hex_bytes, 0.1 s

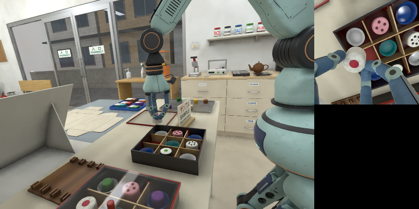R -10 200 553, 1 100 0, 22 0 -97, 23, tips 0 -48 146, 5 1 147, -6 2 147. Base. Camera 320, -2 27 96, 100 7 0

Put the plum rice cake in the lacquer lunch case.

7B187C8728017F6766D76800800800800800800800800800800800800
